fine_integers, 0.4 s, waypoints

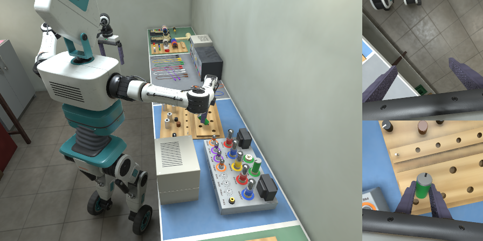R 344 -501 89, 0 9 -100, 100 4 1, 32. L 479 177 283, 0 0 -100, 0 100 0, 128. Base. Camera -626 -763 916, 71 29 -64, 38 -93 -1
34396,-50142,8889,-21316,-22226,-1051,3171,47945,17679,28262,-12,31407,-4,12800,0,0,0

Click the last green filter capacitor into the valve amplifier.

34450,-49727,9146,-20542,-21407,-2474,2175,47939,17678,28267,-11,31407,0,12800,7,14,2
